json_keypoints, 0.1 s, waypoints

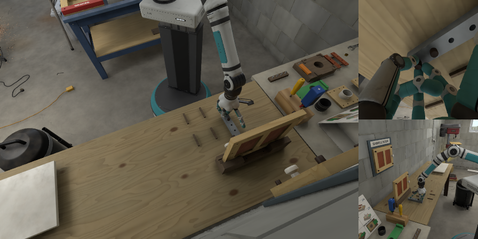R 433 495 47, 0 0 -100, 71 -70 0, 11, tips 0 -12 147, 111 -36 130, 8 12 148, -8 13 148, 20 7 93. Base. Camera 994 539 906, -43 -26 -86, -41 91 -7
{"arm": {"points": [432.6, 494.8, 166.8, 421.8, 505.6, 46.8, 443.9, 483.9, 46.9], "thumb": [0.0, -11.6, 147.2], "index": [110.9, -35.8, 129.8], "middle": [7.5, 11.6, 147.7], "ring": [-8.2, 12.6, 148.1], "little": [20.1, 6.7, 93.1]}, "base": [0.0, 0.0, 0.000]}

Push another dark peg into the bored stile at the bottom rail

{"arm": {"points": [432.9, 494.1, 184.8, 425.7, 501.8, 64.9, 440.0, 487.8, 64.8], "thumb": [0.0, -4.9, 143.7], "index": [111.6, -36.0, 129.1], "middle": [7.1, 10.7, 147.7], "ring": [-7.5, 10.8, 146.5], "little": [19.9, 6.7, 93.1]}, "base": [0.2, 0.1, 0.000]}
